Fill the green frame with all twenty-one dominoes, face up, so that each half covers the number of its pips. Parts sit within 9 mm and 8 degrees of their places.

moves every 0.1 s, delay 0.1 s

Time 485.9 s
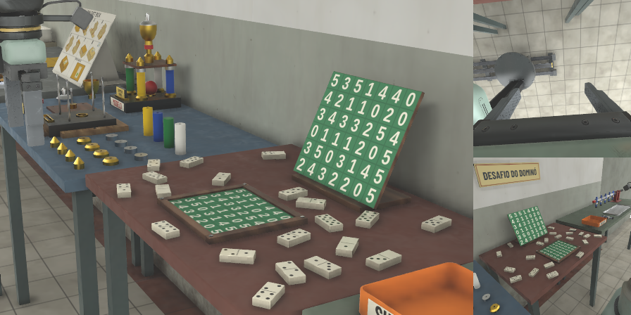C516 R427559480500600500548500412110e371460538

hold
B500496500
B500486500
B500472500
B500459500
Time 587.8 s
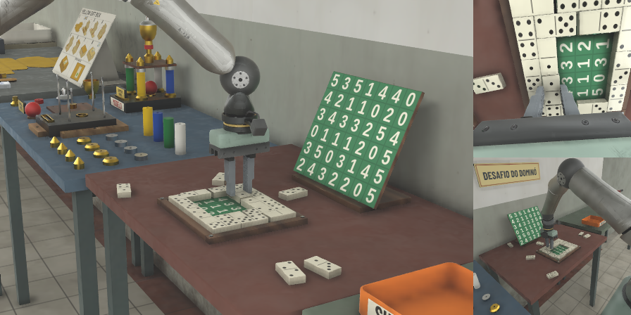C516 R501614576500600500413500452027e430500570

R501500500500500500509
hold
hold
R500499500
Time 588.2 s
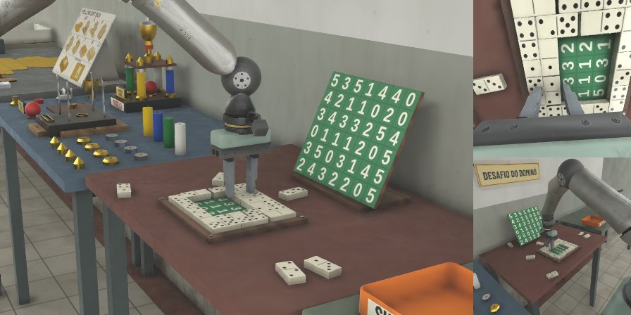C516 R501614576500600500413500452036e430500570

R500492500
R501486497499500500504
R506490486500499500500
R512498472500498500500
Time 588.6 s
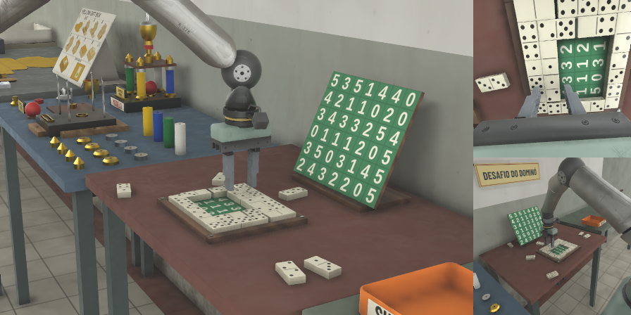C516 R502610575500600500413500451040e429499570

R518499455500498500500
R522497445500497500500
R525497440500496500500
R526498440500496500500
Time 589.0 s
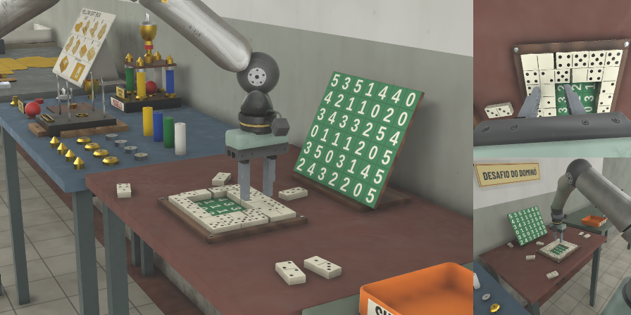C516 R510609554500600500415500448040e434500560

R525499440500496500500
R525500439500497500500
R525502439500497500500
R525503440500496499500
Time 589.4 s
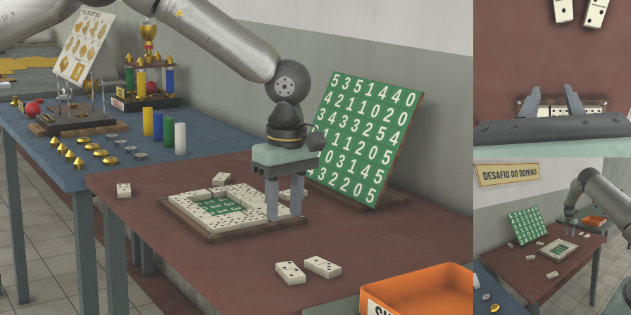C516 R521609528499600500418499443040e441508545

R524504444500496499500
R521506450500497500500
R517508461500498500500
R512508473
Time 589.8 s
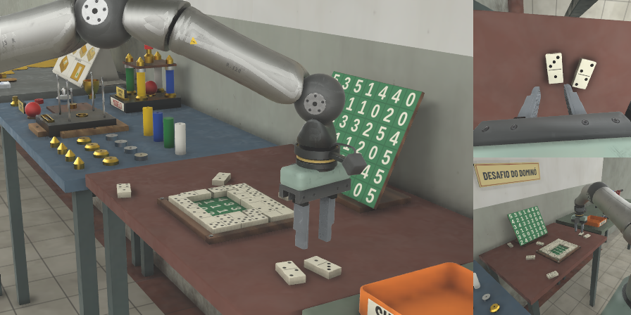C516 R531611504499600500421500439040e448523528

R506505486499499499500
hold
hold
hold
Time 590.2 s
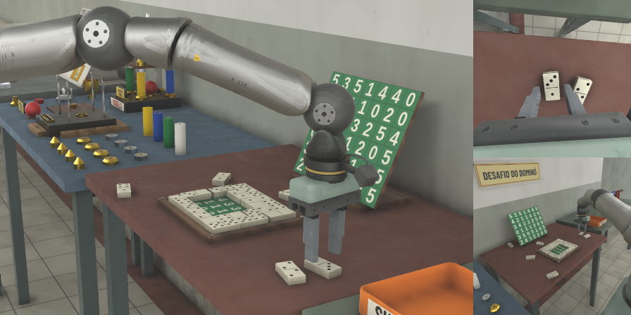C516 R533613499500600500422500438040e449531523

R500507500
R500513500
R500511500
R500504500500500500460
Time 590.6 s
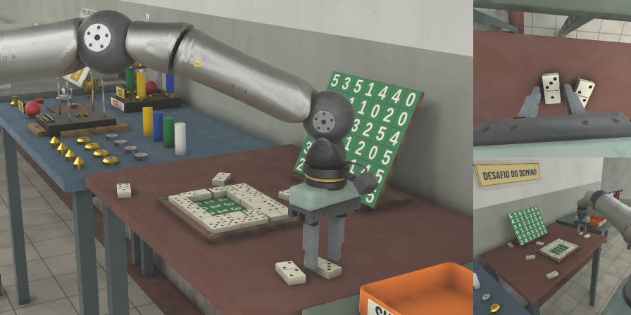C516 R533616499500600500422500438040e449533523

hold
hold
hold
R500498500
R500489500
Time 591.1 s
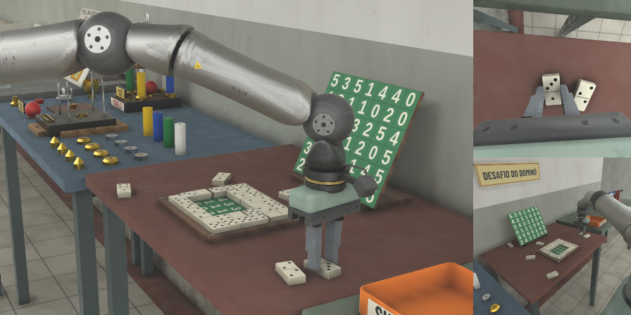C516 R533617499500600500422500438027e449533523

R499480501500498500500
R494480508500488500500
R488485516500476500500
R481489524500464500500
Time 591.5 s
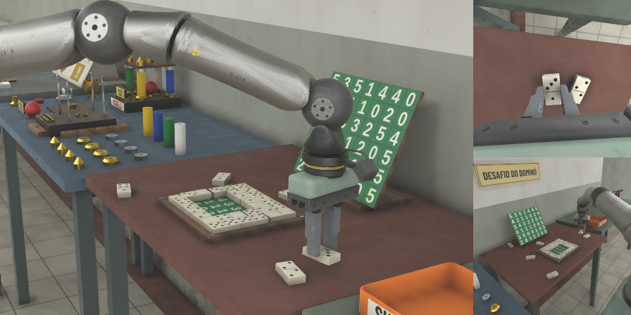C516 R532610500500600500427500432027e448527524

R476493529500455501500
R474496532500451501500
R474497533500450501500
R474497532500450501500
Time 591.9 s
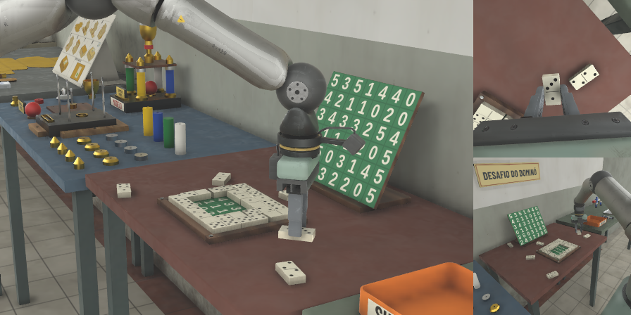C516 R523607512500600500481500402027e442510529

R474498532500450500500
R474499532501450500500
R474500532500450501500
R474501531500450501500
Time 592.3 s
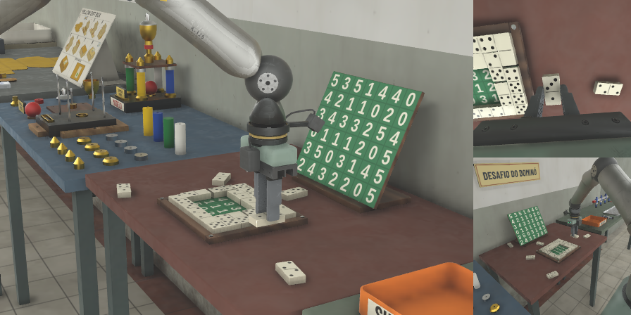C516 R511606526500600500555500416027e436498531

R474501532500450500500
R474502531500450500500
R475503531500451501500
R476504529500454501500
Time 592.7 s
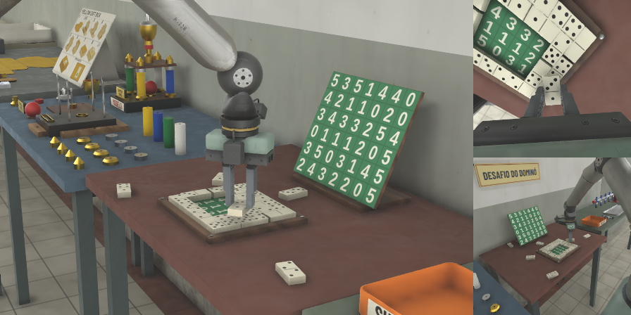C516 R500607540500600499597499478027e430491531

R478505527501458500500
R483505521501467500500
R489505515500477500500
R494503507500488500500
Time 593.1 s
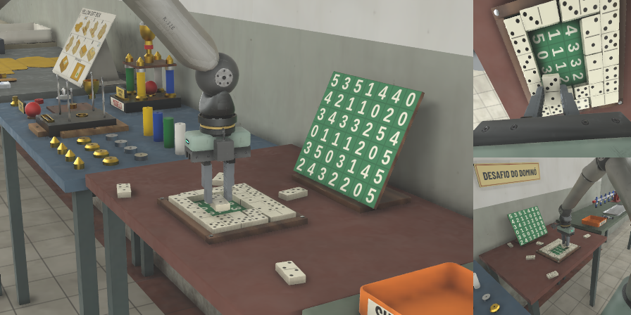C516 R490609552500600500592500539027e428488531

hold
hold
hold
hold
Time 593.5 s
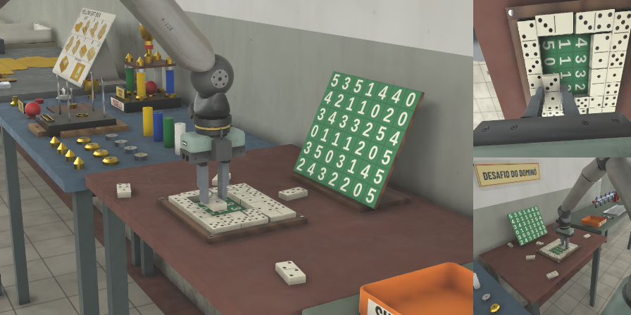C516 R489610554500600500587500549027e428488530

R500500500
R500504501
R500510501
R500512499
R499508497
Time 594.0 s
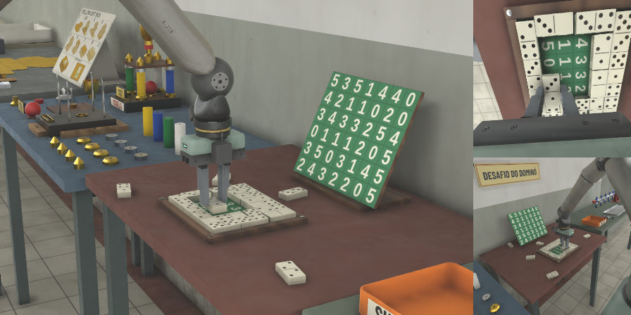C516 R489612554500600500587500549027e429489531

R498503497
hold
R500500499500500500510
R500500499500500500509
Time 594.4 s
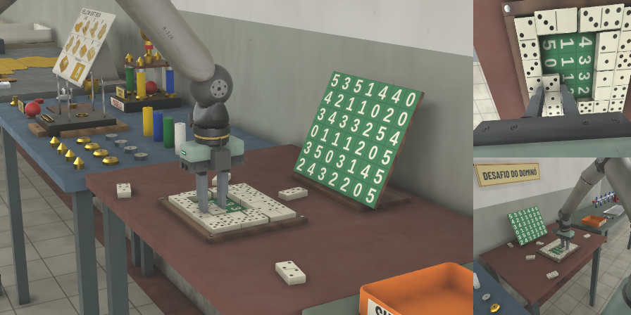C516 R488614553500600500587500548027e430490530

hold
hold
R500496500
R500488500
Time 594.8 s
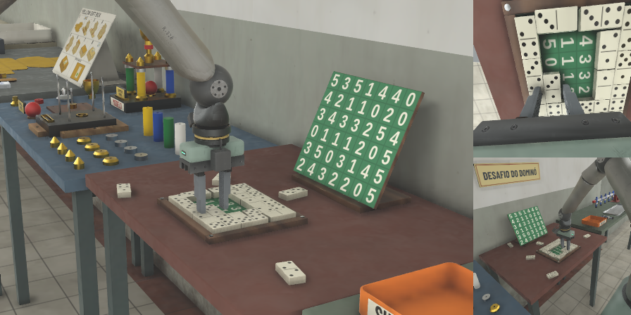C516 R488614553500600500588500548036e430490530

R503487508501504501500
R509494520503510502503
R516499535507517502500
R521499548510523502500
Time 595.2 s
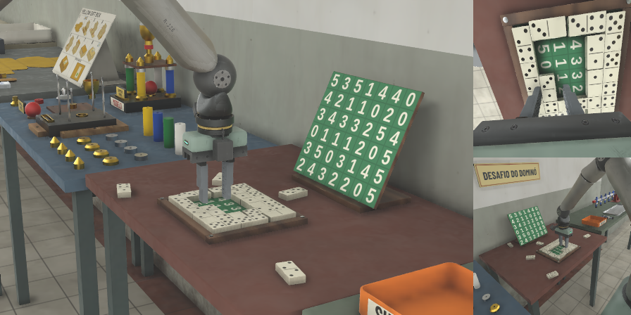C516 R490610557499600502591500542038e429489531

R525497556511527501500
R526496558512529500500
R525496557512529498500
R525497557512528497500
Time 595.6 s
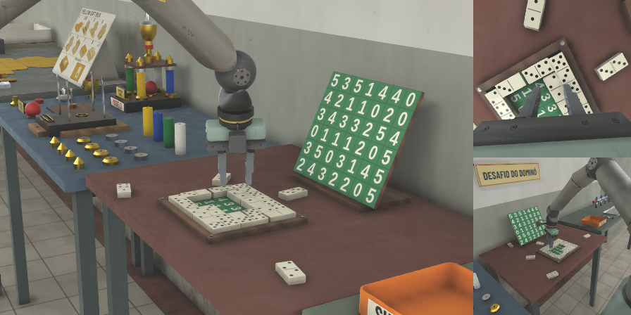C516 R501609580501598519600498504039e435496538

R526498558511528496500
R526498557511529495500
R525499557510529493500
R526500557510529492500
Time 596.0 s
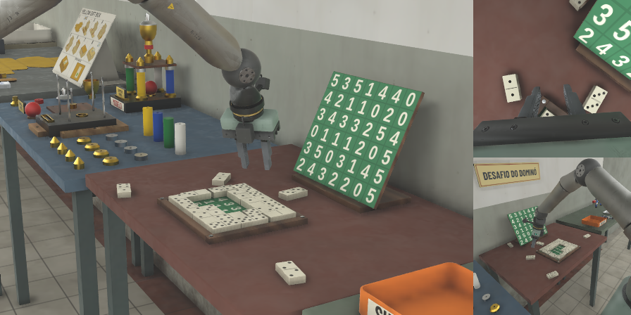C516 R512607605517593531592496461039e436501551

R526502557509529491500
R527503556507529491500
R533502545506528490500
R544502526505527489500
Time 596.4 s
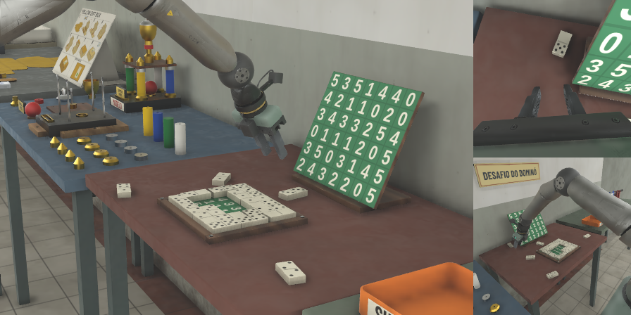C516 R523608630542586530565494425039e432509576

R545503510504523490500
R535506505503516493500
R522505503501510495500
R510503501
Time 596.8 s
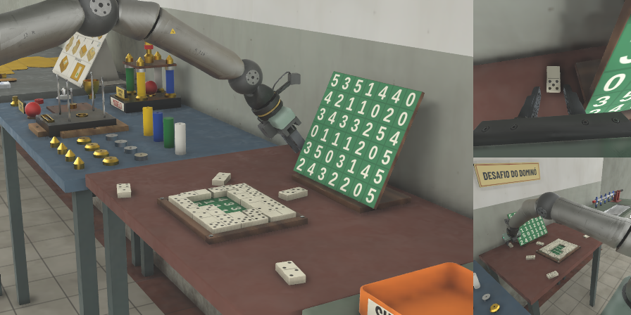C516 R540610638560578518536494407039e430528593

hold
R501500498500500499500
hold
R500500500
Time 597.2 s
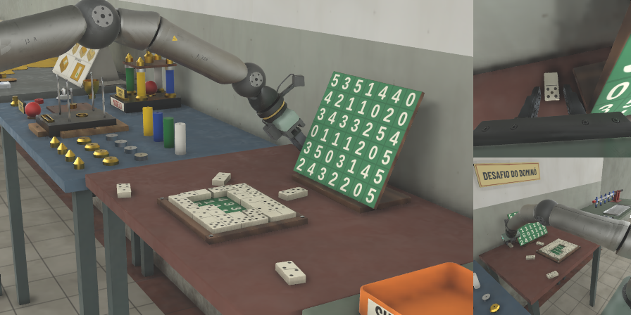C516 R543611638562577516532493406039e430532594

R500504500
R500513500
R500515499
R500508500
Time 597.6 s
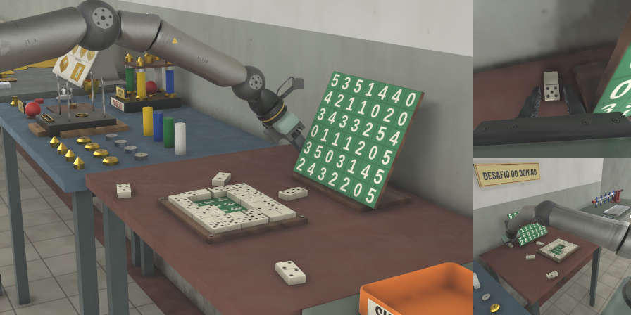C516 R543613638563576516532493406039e430534594

R500502500500501500461
hold
R500500500500500500500
hold
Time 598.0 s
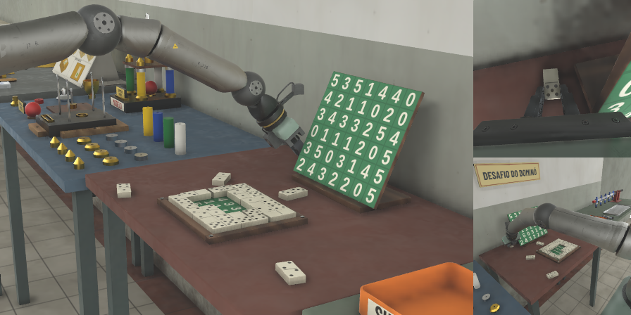C516 R543615638563576515532493405027e430535595

R500495500
R500484500
R491480499500503500500
R477485497500509500500
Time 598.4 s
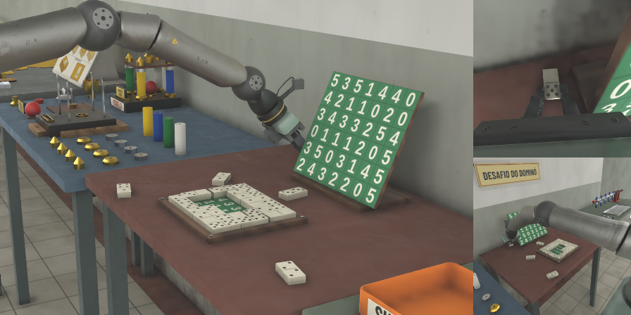C516 R542611638563576515531493405027e430533595

R463491491500516500500
R452493482500523500500
R450493469499527500500
R456494456499528500500
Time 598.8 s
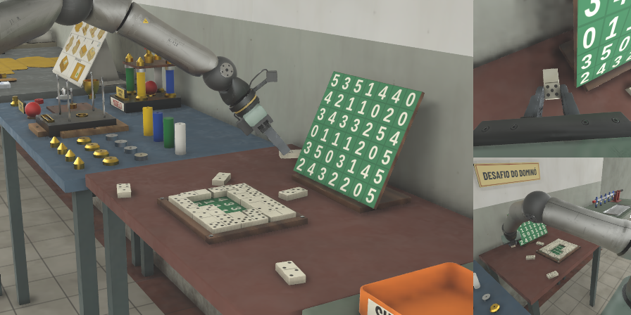C516 R525607632564576499505494400027e414521606

R463497447500528500500
R464499445500528500500
R463500445499528500500
R463501445499527500500e476506513
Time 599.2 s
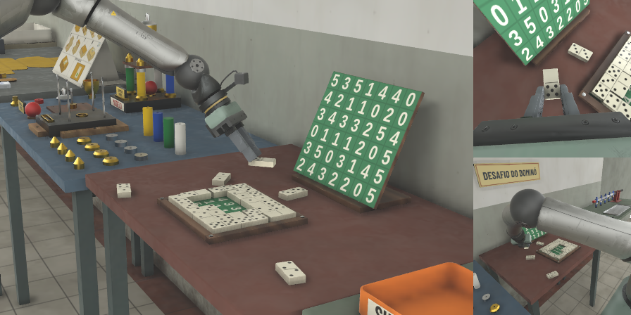C516 R508606610558576473465494407027e397517616

R464502444499527501500e481506510
R463503444499528501500
R464504447500527500500
R466505450500525500500
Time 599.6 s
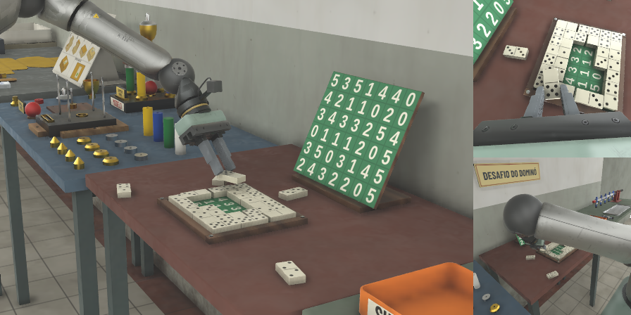C516 R492607586543577452431493428027e388519620

R472504458499521500500
R480503469499516501500
R487502481500510501500
R495501492500504500500
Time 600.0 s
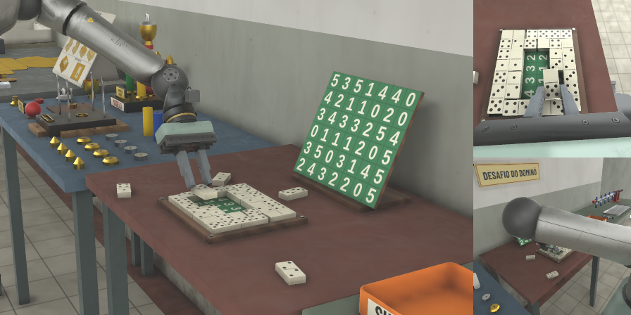C516 R481608570528577442414493450027e387520621

R499500499
hold
hold
R500506500500501500500
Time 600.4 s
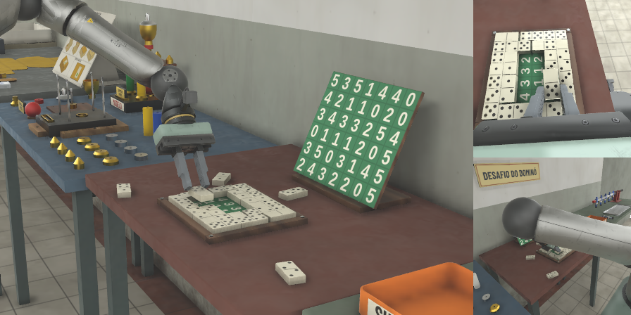C516 R480608569527576441413493451027e387520621

R500512501500502500500
R499510499500502500500
R499505497
hold
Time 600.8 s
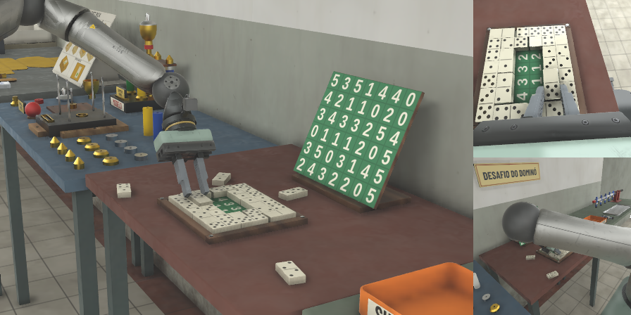C516 R480612569525576441412493454027e388523621

R500501500500500500510
R500500500500500500509
hold
hold
